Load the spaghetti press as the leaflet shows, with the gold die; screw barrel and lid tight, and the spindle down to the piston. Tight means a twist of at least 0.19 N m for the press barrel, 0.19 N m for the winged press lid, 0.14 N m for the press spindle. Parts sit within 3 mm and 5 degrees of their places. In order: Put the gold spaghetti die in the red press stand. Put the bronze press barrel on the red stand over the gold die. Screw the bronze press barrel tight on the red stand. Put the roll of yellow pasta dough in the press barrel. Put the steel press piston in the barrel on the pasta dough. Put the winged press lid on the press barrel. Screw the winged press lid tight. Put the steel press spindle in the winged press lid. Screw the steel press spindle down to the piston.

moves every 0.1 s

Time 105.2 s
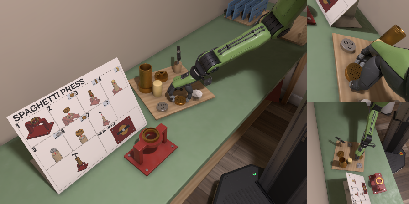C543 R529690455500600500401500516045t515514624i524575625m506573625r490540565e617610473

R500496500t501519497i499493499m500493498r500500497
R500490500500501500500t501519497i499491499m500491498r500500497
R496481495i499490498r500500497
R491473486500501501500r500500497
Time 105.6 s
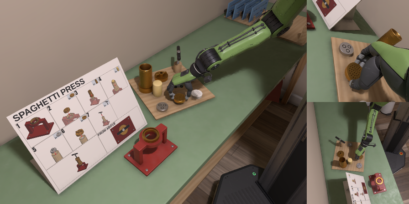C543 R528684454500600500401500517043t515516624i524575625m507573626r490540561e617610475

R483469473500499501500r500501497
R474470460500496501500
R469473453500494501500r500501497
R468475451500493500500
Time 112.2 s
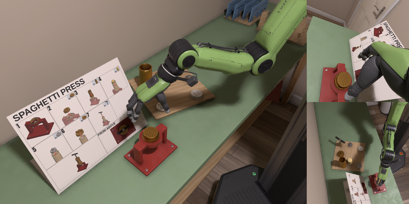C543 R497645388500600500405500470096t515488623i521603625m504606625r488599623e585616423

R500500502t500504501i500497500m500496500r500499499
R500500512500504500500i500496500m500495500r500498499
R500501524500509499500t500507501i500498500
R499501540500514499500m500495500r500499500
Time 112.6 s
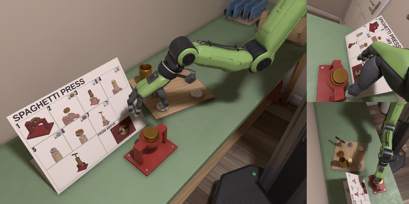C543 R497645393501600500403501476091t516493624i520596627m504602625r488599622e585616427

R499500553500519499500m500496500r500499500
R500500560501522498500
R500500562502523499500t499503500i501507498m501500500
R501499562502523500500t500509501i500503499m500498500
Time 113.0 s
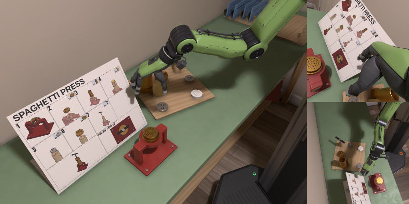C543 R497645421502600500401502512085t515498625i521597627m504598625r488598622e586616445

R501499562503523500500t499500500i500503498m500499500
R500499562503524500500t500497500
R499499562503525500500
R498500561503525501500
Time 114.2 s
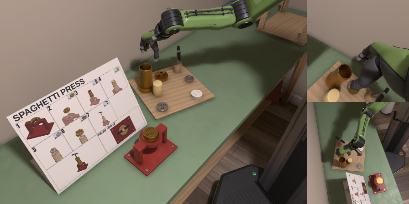C543 R497645474500600507437495577074t515506626i521595626m504595625r488598622e583602476

hold
hold
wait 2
R499499500
hold
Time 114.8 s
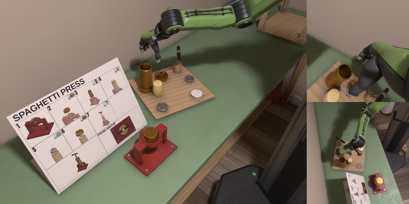C543 R497645475500600507437494577085t515497624i521597625m504597625r488598622e583602476

R500500500
hold
hold
R496508502499502500500
R491517504497503500500
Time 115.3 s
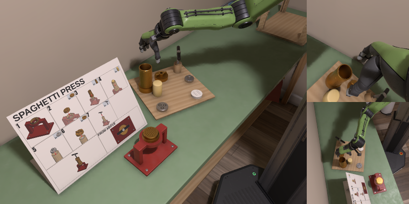C543 R496646475500600507438495578085t515497624i521597625m504597625r488598622e583602476

R486528506495504500500
R485536507495503501500
R491536505497497501500
R498530502499491501500
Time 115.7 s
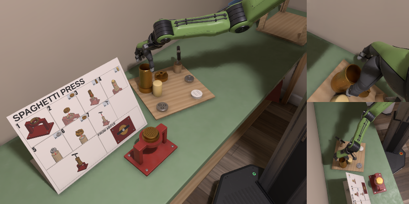C543 R491660477500600500439500579085t515497624i521597625m504597625r488598622e579603470

R501521500500491500500
R501514500500495500500
R500510500500497501500
R500509500500498500500
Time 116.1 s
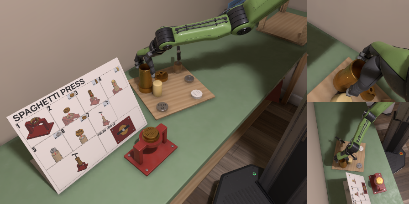C543 R491667477500600500432500573085t515497624i521597625m504597625r488598622e581605469

R500505500500499500500
hold
hold
Rt500504500i500496500m500496500r500496500
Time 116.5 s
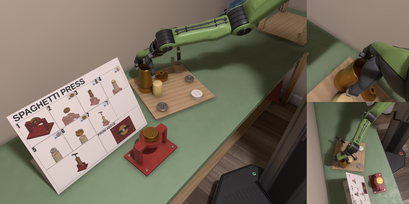C543 R491669477500600500431500572085t515497624i521597625m504597625r488598622e581605469

Rt500505500i500495500m500495500r500495500
Rt500505500i500495500m500495500r500495500
Rt500505500i500495500m500495500r500495500
Rt500505500i500495500m500495500r500495500
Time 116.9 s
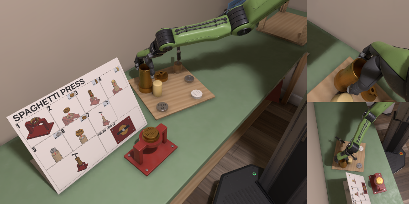C543 R491669477500600500431500572074t515503624i521591625m504592625r488592621e581605469

Rt500505500i500495500m500495500r500495500
Rt500505500i500495500m500495500r500495500
Rt500505500i500495500m500495500r500495500
Rt500504500i500495500m500495500r500495500
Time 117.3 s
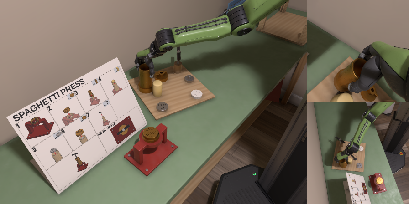C543 R491669477500600500431500572061t515509624i521584625m504585625r488586621e581605469

Rt500504500i500495500m500495500r500495500
Rt500504500i500495500m500495500r500495500
Rt500499500i500495500m500495500r500495500
Ri501500500m500498500r500495500
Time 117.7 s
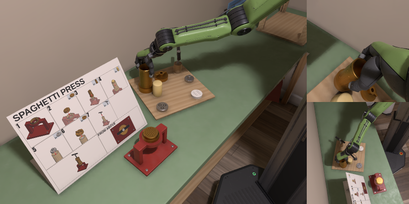C543 R491669477500600500431500572054t515511624i521580625m504580626r488579621e581605469

Rt500512499i500494499m500497499r500496500
Rt501525496i500488498m500495498
Rt502533493i499482497m500491498
R500499500
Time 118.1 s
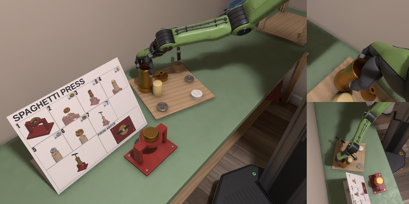C543 R491669477500600500431500572051t515513624i522579625m504580625r488576622e581605469

R500494500500501500500t502532493i499480497m500488498r500497500
R499486499500503500500
R495475493500504502500i499479496m501487497
R492466484499502503500m501488497
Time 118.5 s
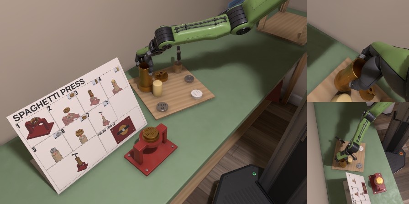C543 R490664477500600500434500575050t515514624i521579626m503579626r488573621e581604470

R492461468499495503500
R494463454500487502500
R502469445500482498500
R511475443502480494500
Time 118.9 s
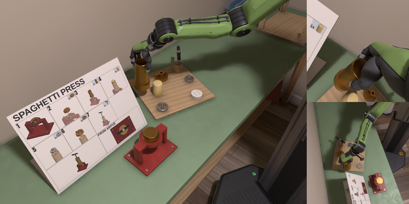C543 R488650460498600499423499564050t515514624i521579626m504579626r488573621e580606466

R516478443502478493500
R517479443501478493500
R512479441500477495500
R505480440499477498500
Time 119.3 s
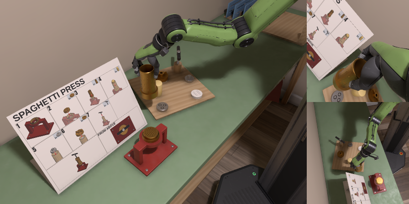C543 R494642436507600503406506535050t515514624i522579626m504579626r488573621e580611455

R498480440497478501500
R495481442497479504500
R495482451497482504500
R497485460498485503500
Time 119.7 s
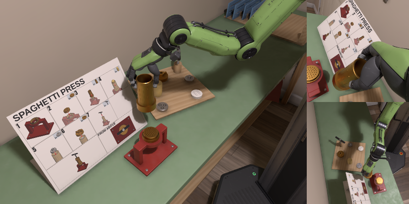C543 R492635413503600501400503504050t515514624i522579626m504579626r488573621e578613440

R497488471499489503500
R499492481499493502500
R500494490
R501496496
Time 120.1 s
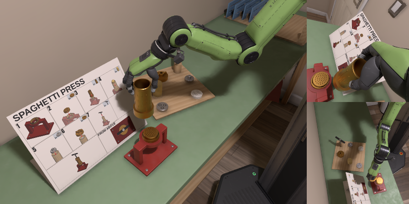C543 R491633404501600500400501493050t515513624i522579626m504579626r488573621e577613434

hold
hold
hold
hold
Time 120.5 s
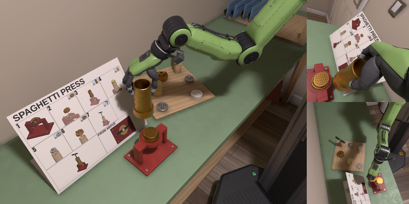C543 R491633404501600500400501493050t515513624i522579626m504579626r488573621e577613433

R502496499
hold
hold
hold
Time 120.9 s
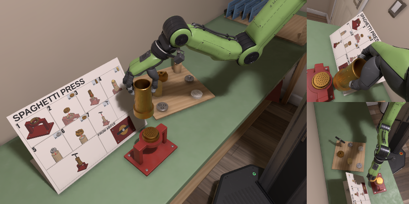C543 R491633404501600500400501493050t515513624i522579626m504579626r488573621e578613433

R504496493500497500500
R507496485500493500500
R510497477501490500500
R511497472501487500500
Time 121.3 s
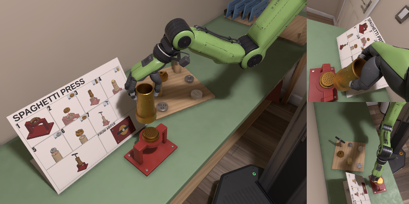C543 R494633397501600501402501481050t515513624i522579626m504579626r488573621e579614429

R512500471501487500500
R511504474500489500500
R509513483500493500500
R505518492500496500500
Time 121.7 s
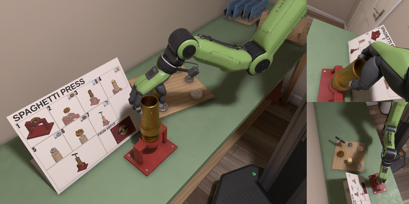C543 R497638388501600502405501468050t515513624i522579626m504579626r488573621e582615422

R503516498
R501510499
R501506499
R501504499
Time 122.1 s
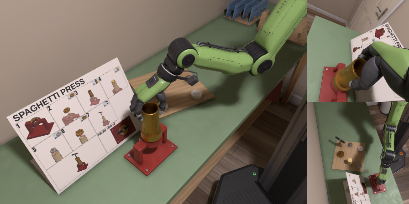C543 R497644387501600502406501467050t515513624i522579626m504579626r488573621e585616423

R501500500
hold
hold
R501500500t502525495i499485497m501491498
Rt501509499i499495499m500497499
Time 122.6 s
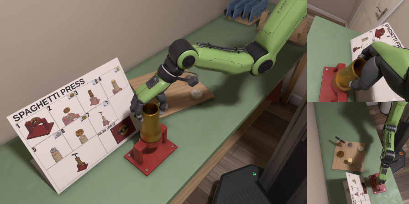C543 R498645387500600502406501467051t515513624i522579625m504579625r488573621e585616423

Rt500499500i500501500m500501500r500501500
Rt500498500i500502500m500502500r500503500
Rt500497500i500503500m500503500r500504500
R501500500500500500500t500496500i500504500m500504500r500505500
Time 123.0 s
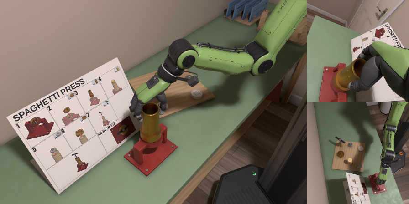C543 R498644387500600502406501467057t515510624i522582625m503582625r488576622e585616423

Rt500489500i500511500m500511500r500515500
Rt500484500i500518500m500518500r500523500
Rt500485500i499514501m501516500r500518500
Rr500512499
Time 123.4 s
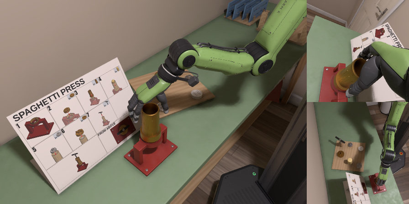C543 R498645387500600502406501467092t515493624i521600626m504600626r488598622e585616423

Ri500503500r500506500
hold
hold
R500500500502499496500
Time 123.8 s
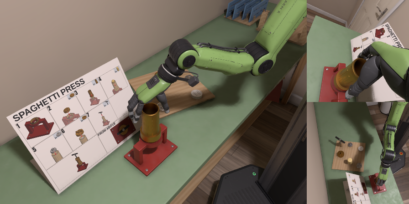C543 R498645387501600502406502467094t515492624i521601626m504601626r488603622e585616423

R499500500504499491500
R497500499507496487500
R496500499510492485500
R497500499511488485500
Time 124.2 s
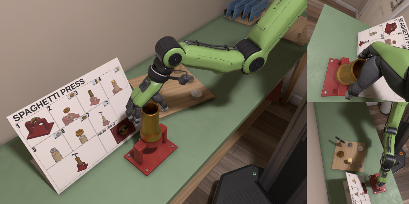C543 R497645388520597515411524461094t515492624i521601626m504601626r488603622e576611419

R498500499511486486500
R499501499510484487500
R499501499508482488500
R499501499507481489500
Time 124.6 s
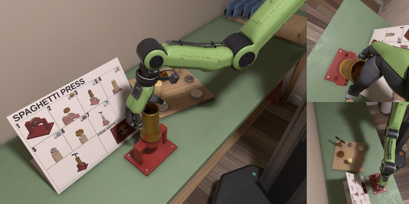C543 R497645388532588535431546445094t515492624i521601626m504601626r488603622e565603413

R500501498506480490500
R501502498505480491500
R501502498503481492500
R501501498502485494500
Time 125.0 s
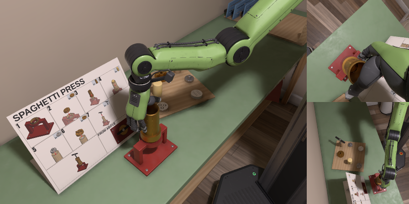C543 R498646388531581549456558432094t515492624i521601626m504601626r488603622e558597409

R500500498501490496500
R500500499
R500500500500499500500
R501500500500500500500
hold
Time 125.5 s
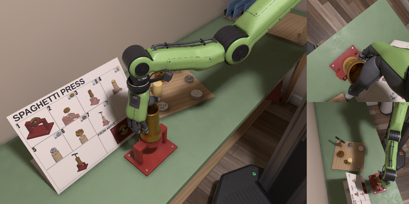C543 R498646388529580552462560430094t515492624i521601626m504601626r488603622e556595408

R500500500t500505501i500499500m500496500r500497500
Rt500506501i500498500r500496500
R499500500t500505500i500499499m500496500r500496500
Rt500503500i500502499m500496500r500496500
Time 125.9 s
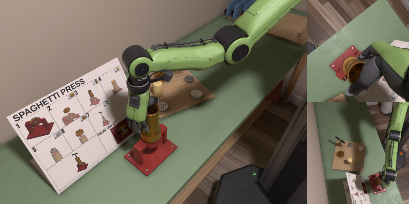C543 R497646388530580552461560430084t515498625i521596627m504597626r488599622e556594408

Rt500502500i500508498m500496500r500496500
Rt500503500m500496500r500496500
Rm500495500r500496500
Rt500503500m500495500r500496500
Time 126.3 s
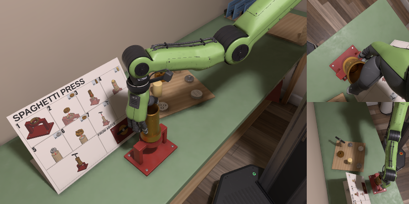C543 R497646388529580552461560430082t515501625i521603625m504593626r488593622e556594408

R500500500500502500500t500503500m499500500r500496500
R499500501500511500500m500501500r500496500
R498500502501522500500i500498501m500499500r500501500
R498500502501534500500t501510501i500494502m500496500
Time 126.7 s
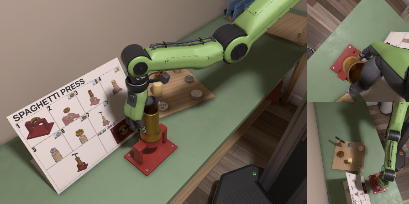C543 R497646388541580544446560441081t514502625i521602625m504593625r488591622e556594409

R498500503501543501500t501518500i499490502m500493499
R498500504502548501500t501519500i499491502
R498501503501549501500t503519499i500493501m500492499r500499500
R498501503501550502500i500493501m500490499
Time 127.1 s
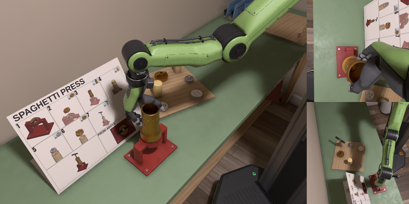C543 R498645388559580509420559492073t513506625i521596627m504592625r488592622e556595412

R498501504501550502500m500491500
R499501504501550502500
R500501504501549502500
R500501503500549502500t503518499
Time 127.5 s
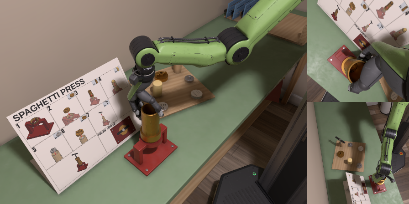C543 R498645388547583468434556549070t514507625i521594627m503590625r488591622e560600416

R501502503500550502500
R501502503499550501500
R501502502499549501500
R501502501498549501500
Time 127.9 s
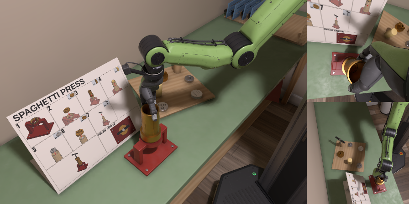C543 R498645388510583445483556581070t513506624i521593627m503589625r488591622e565605418

R502502500498549501500
R502502499497548501500i500497501m501495500
R502502498497548500500t505519500
R503502497497548500500m502495500
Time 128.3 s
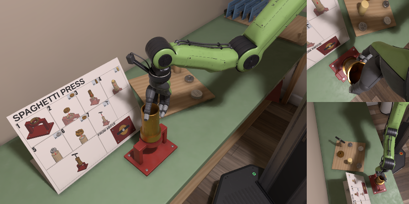C543 R498645388470581450539558571071t511504624i521593628m502589625r488591622e569607417

R502502496496546500500t508520500i499498500
R502503496497537501500
R501503497497525501500
R500503498498513501500
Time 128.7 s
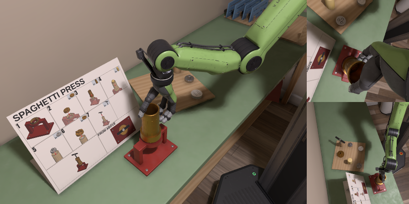C543 R498645388451581468568559544072t513506625i520594627m502591625r488591622e570607414

hold
hold
Rt504514500m502494500
R500503500t501505500i500499500m500498500
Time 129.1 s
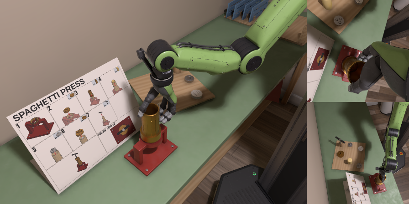C543 R498645388450581468569559542072t514506625i520595627m502591625r488591622e570607414

Rt499499500i500501500m500501500r500501500
Rt500498500i500502500m500503500r500503500
Rt500498500i500503499m500504500r500504500
Rt501497500i500503499m500505500r500505500
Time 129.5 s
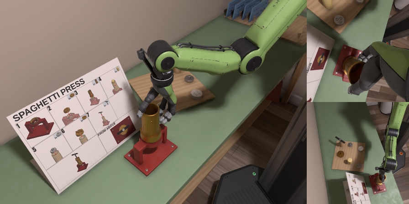C543 R497646388450580468568560542078t513502624i520597627m502594625r488595622e571608414

Rt502491500i501505499m501508500r500508500
Rt502489499i501509497
Rt502493499i501509497
Rt501498500i501506498m501501500
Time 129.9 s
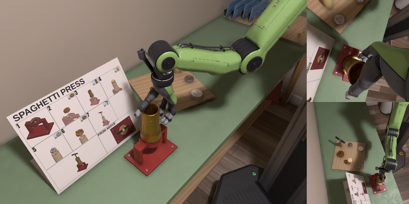C543 R498646388449580467568560542094t515492624i521601626m503601625r488602622e571608414

Ri500503499
Ri501500500
R500500500500499500500
R499500501501489500500
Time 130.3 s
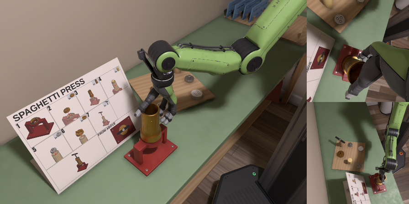C543 R498646388450580466567560544093t515492624i521599626m504601625r488602622e571608414

R498500502501476501500i500502499
R497499503502463501500
R497500503503453500500
R496500502503448500500
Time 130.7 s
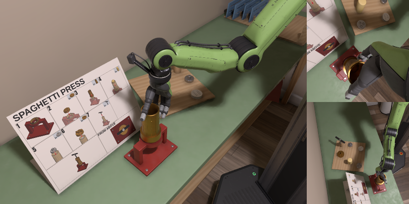C543 R497646388477581446530559575092t515492624i521597627m504601625r488602622e570608417

R495499501503446499500
R495499500503446499500
R496500500502446499500
R496500499502446498500
